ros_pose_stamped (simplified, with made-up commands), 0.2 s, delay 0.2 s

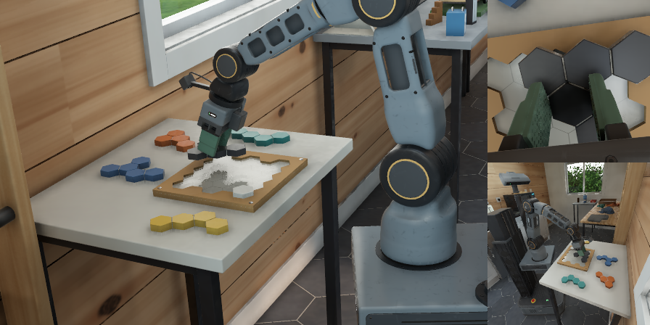R 454 -181 70, 34 -12 -93, -36 -93 -1, 38. Camera 221 1364 654, 10 -92 -37, -99 -8 -7
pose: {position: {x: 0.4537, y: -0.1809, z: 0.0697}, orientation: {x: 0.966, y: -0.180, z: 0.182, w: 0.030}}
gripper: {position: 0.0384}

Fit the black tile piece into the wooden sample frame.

pose: {position: {x: 0.4466, y: -0.1860, z: 0.0646}, orientation: {x: 0.963, y: -0.199, z: 0.181, w: 0.034}}
gripper: {position: 0.0004}
